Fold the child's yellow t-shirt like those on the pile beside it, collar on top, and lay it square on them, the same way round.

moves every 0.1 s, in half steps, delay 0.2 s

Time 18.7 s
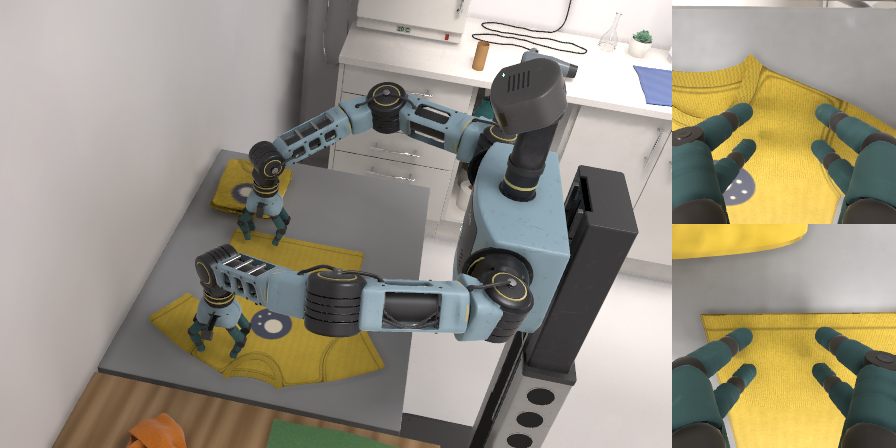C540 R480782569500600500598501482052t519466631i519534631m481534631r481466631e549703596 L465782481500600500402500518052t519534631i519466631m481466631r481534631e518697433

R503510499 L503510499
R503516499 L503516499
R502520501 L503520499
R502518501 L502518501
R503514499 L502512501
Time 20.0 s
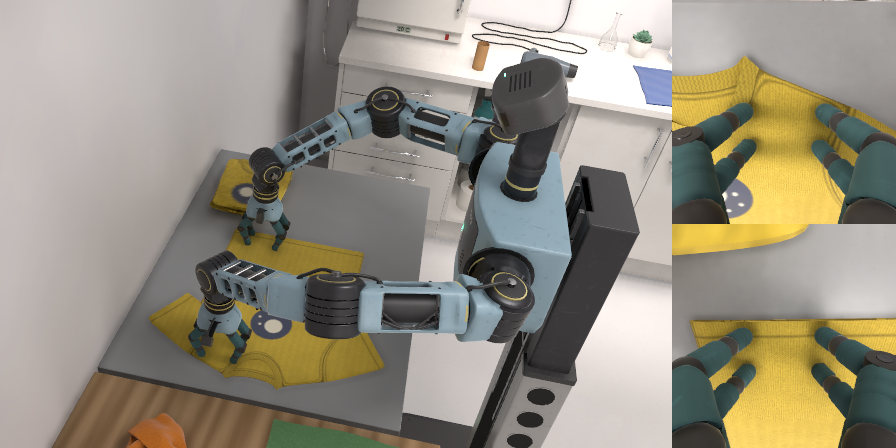C540 R481787569500600500598500482051t519466631i519534631m481534631r481465631e548706595 L465787481500600500402500518052t519534631i519466631m481466631r481534631e517699434

Rt500503500i500495500m500495500r500505500 Lt500497499i500505499m500505499r500495499
Rt500509499i500487498m500487498r500513498 L503504499t500491499i500513498m500513498r500487498
R502504501t500514497i500479495m500479495r500521495 Lt500487498i500520496m500521496r500480496
Rt500513498 Lt500488498i500518496
R500504500i500489498m500488498r500512498 Lt500491499i500512498
Ri500497501m500496501r500503501 L503502499i500504500m500504500r500496500
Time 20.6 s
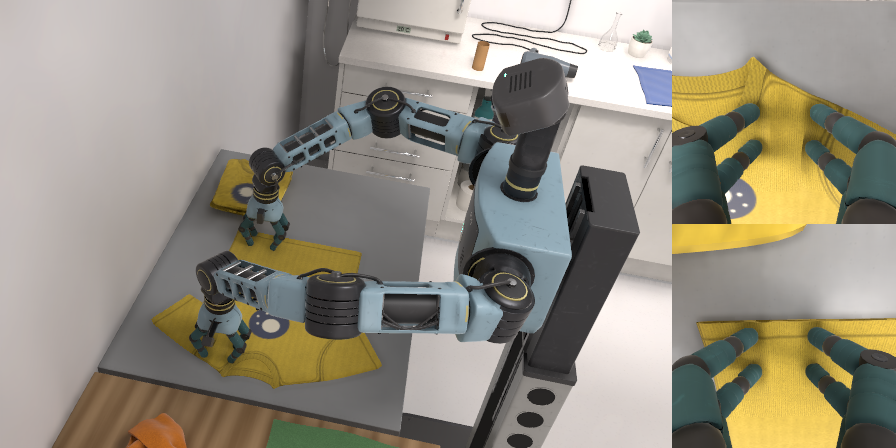C540 R481787569500600500598500482035t519473630i519524630m481524630r481475630e548706595 L465787481500600500402500518035t519527630i519475630m481475630r481525630e517700434

R504502500t500501501i500501502m500501502r500499502 Lt500498501i500500502m500500502r500500502
R504504500i500502502m500503502r500497502 L503502499i500498502m500498502r500502502
Rt500500502i500503502 L503504499i500497502m500498502r500502502
Rm500503502r500497502 Lt500500501m500498501
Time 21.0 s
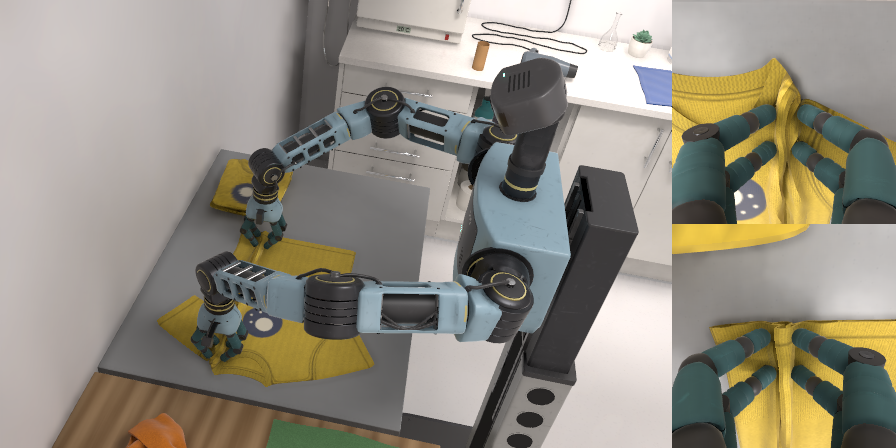C540 R480787569499600501598501482017t519481629i519514628m481514628r481485628e548706595 L465787481500600500402500518016t519518629i519486628m481486628r481515628e517699434

Lt500501501m500497501r500502501
hold
Rt500499500i500503501m500503501r500498501 Li500497501m500496501r500503501
R502506501t500495500i500506501m500507501r500494501 L503504499t500505501i500493502m500493502r500506502
Rt500492500i500510501m500511501r500491501 Lt500508501i500489502m500489502r500510502
Rt500491501i500511501m500512501r500490501 Lt500509501i500488501m500489501r500511501
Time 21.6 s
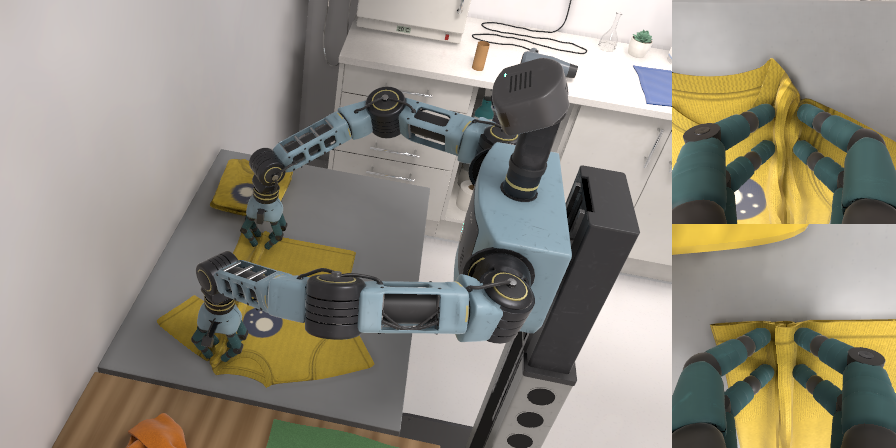C540 R480787569499600501598501482018t519481630i519516630m481515630r481483630e548706595 L465787481500600500402500518018t519518630i519485629m481484629r481517630e517700434

Rt500492501i500511501m500511501r500490501 Lt500508501i500489501m500489501r500510501
Rt500494501i500510501m500510501r500491501 Lt500506501i500490501m500491501r500509501
R503506499i500508501m500508501 Lt500505500i500492501m500492501r500507500
Ri500506501m500507501r500494500 Li500493501
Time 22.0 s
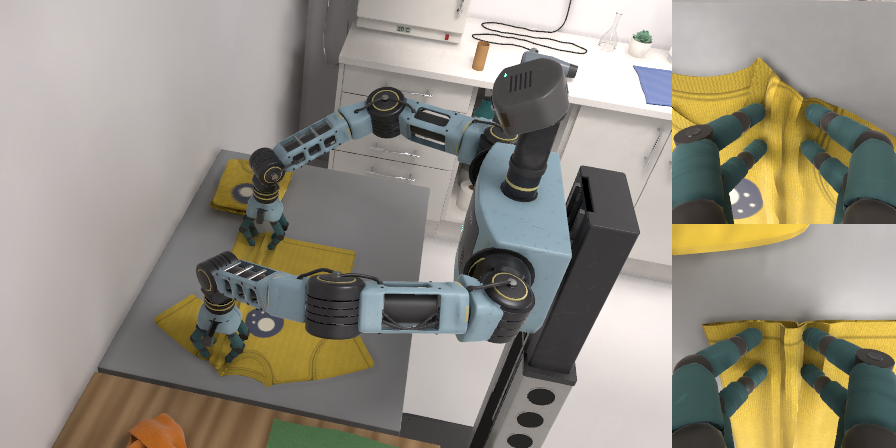C540 R480787569499600500598501482035t519474631i519524630m481524630r481475631e548706595 L465787481500600500402500518035t519526631i519476630m481475631r481525631e517699434

Rt500503500i500495500m500496500r500505500 L501504498t500497499i500504499m500504499r500495499
R502506501t500513497i500481496m500481496r500519495 Lt500488497i500516496m500516496r500482496
R502504501t500522493i500468488m500467488r500533488 L503504499t500478494i500531490m500531490r500468490
Rt500524491i500465484m500465484r500535484 Lt500474490i500537482m500537482r500462482
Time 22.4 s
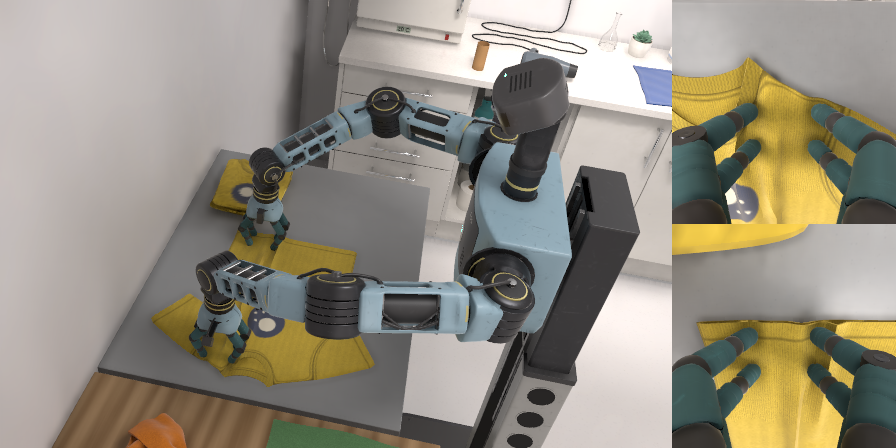C540 R481787569499600500598501482042t519471631i519529631m481529631r481470631e548706595 L465787481500600500402500518043t519530631i519471631m481471631r481530631e517699434

R502502501t500515495i500478491m500478491r500522491 L502502501t500481493i500527487m500527487r500473487
R504500500t500504500i500495500m500491498r500509498 Lt500492499i500510497m500513496r500488496
R504502500t500501502i500500502m500496501r500504501 L504500500t500497501i500503501m500506499r500494499
R503504499t500500502i500502503m500498501r500502501 L503502499t500499502i500500502m500503501r500498501
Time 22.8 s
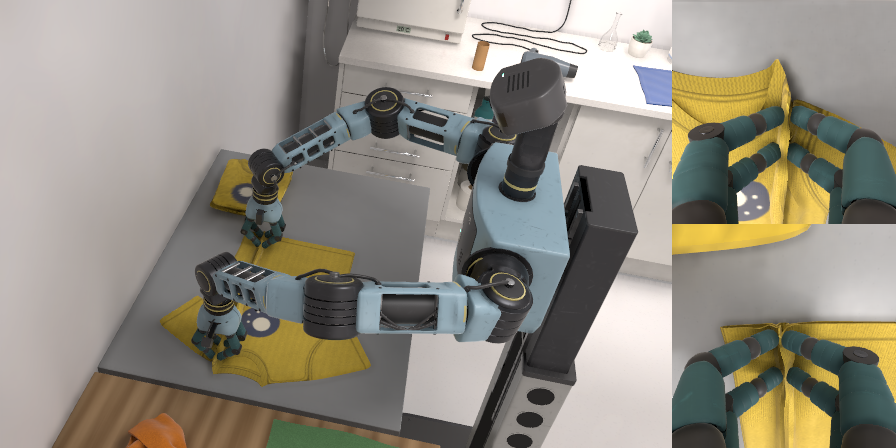C540 R480788569500600500598500482001t519489626i519506624m481509625r481492625e548706595 L465788481500600500402500518002t519511626i519494624m481491626r481508625e517700434

R503506499t500499502i500503503m500500501r500500501 L503504499t500500501i500499502m500501501r500499501
Ri500504502m500501501r500499501 Lt500501501i500498502m500499501r500500501
Rt500498501i500504502m500502501r500499501 Li500497502m500498502r500501502
Rt500498502i500504502m500502502r500498502 L500506500t500502502i500497502m500497502r500502502
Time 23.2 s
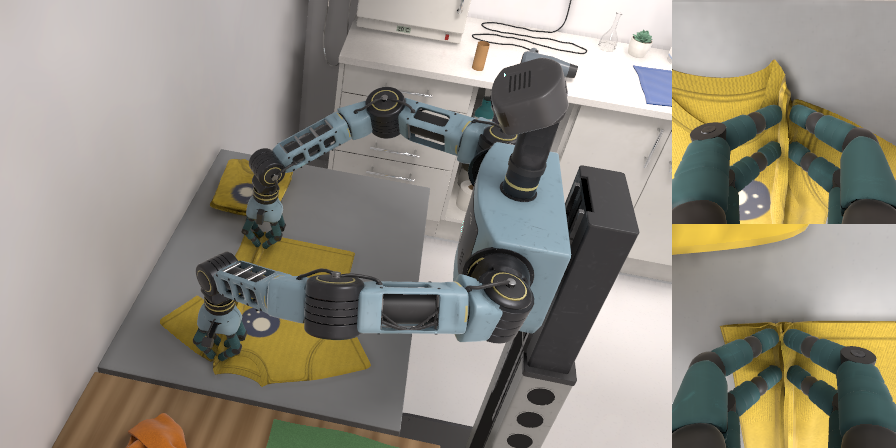C540 R481787569499600500598501482003t519488628i519508627m481510628r481490628e548706595 L465787481500600500402500518004t518511628i519491627m481491628r481510628e517700434

Rt500497502i500504502m500503502r500497502 Li500496502m500497502r500503502
R502506501t500495502i500507502m500506502r500494502 Lt500505502i500493502m500494502r500507502
Rt500491501i500511502m500510502r500490502 Lt500509502i500490502m500490502r500510502
Rt500491501i500511502m500511502r500489502 Lt500510502i500489502m500489502r500511502
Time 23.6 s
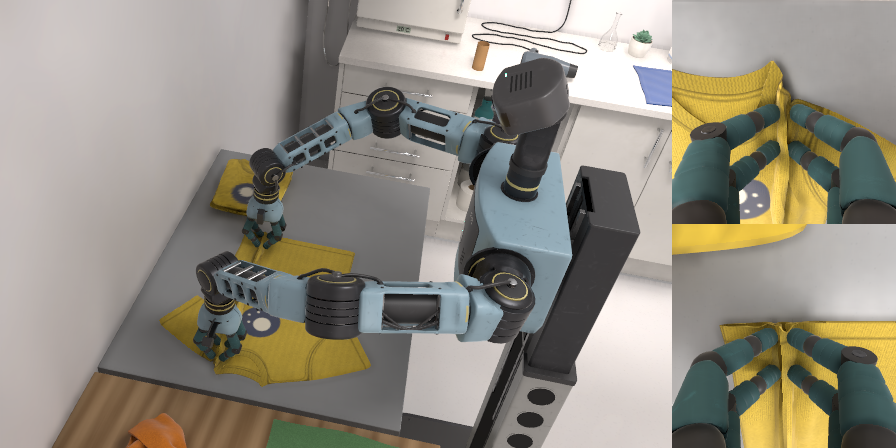C540 R481787569499600501598501482007t519487630i519510629m481511629r481489629e548706595 L465787481500600500402500518007t518512630i519489629m481489629r481510629e517700434

R500506500t500491502i500510502m500511502r500490502 L501506498t500509502i500490502m500489502r500511502
Rt500494501i500509501m500510501r500491501 Lt500508501i500491502m500491501r500509501
Rt500495501i500508501m500509501r500492501 Li500492501m500492501r500508501
Ri500507501m500507501 L503506499t500505500i500493501m500493501
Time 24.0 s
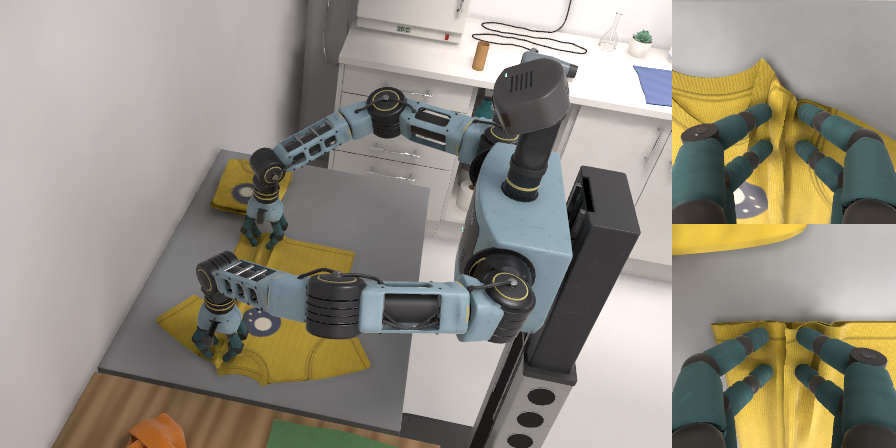C540 R481787569499600500598501482023t519479631i519519630m481519630r481481631e548706595 L465787481500600500402500518023t518520631i519481630m481481631r481519631e517700435

Rt500503500i500497500m500497500r500504500 Lt500497500i500502500m500503500r500497500
R502506501t500511497i500484496m500484496r500517495 Lt500489497i500514496m500515496r500485496
Rt500519493i500472489m500471489r500529488 Lt500480493i500527489m500528489r500472489
R502504501t500521491i500469485m500468485r500532484 L501504498t500477489i500534482m500534482r500466482
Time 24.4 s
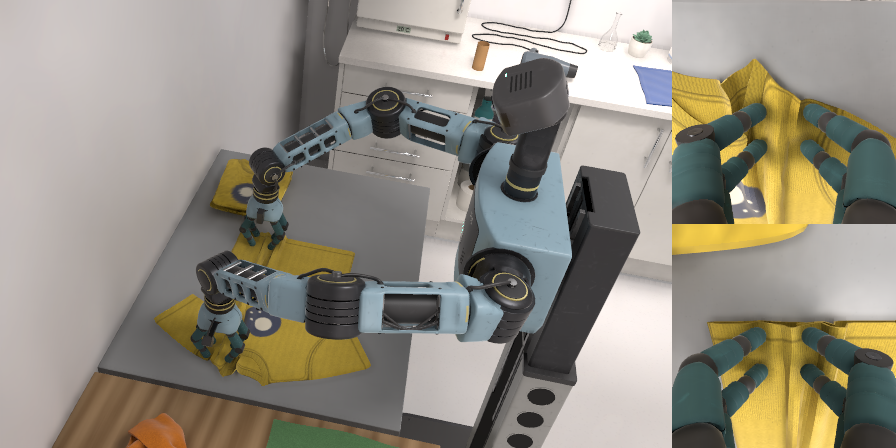C540 R481787569499600500598501482027t519478631i519522630m481522630r481478631e548706595 L465787481500600500402500518028t518523631i519478631m481478631r481523631e517699434

Rt500514494i500479489m500478489r500521489 Lt500483493i500524487m500524487r500475487
R503502499t500507498i500490496m500487495r500513495 L503500499t500491498i500513495m500514494r500486494
Rt500504500i500495499m500493498r500507498 Lt500495500i500507499m500508498r500492498
R503504499t500501501i500498501m500496500r500504500 L503504499t500498500i500503500m500504499r500496499
